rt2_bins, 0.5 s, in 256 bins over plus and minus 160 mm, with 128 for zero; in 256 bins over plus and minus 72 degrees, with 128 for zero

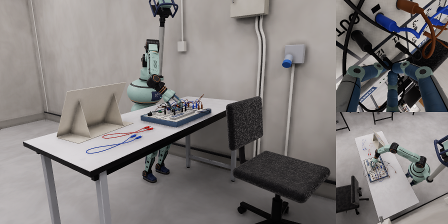R 559 -331 826, 57 40 -71, 61 37 70, 6, tips 0 -16 146, 8 4 144, -6 5 143. Base. Camera 1503 -1619 1174, -62 75 -23, 78 63 -3

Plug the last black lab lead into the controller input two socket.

0 127 127 119 127 130 128 255 128 128 128 128 128 128 128 128 128 128 128 128
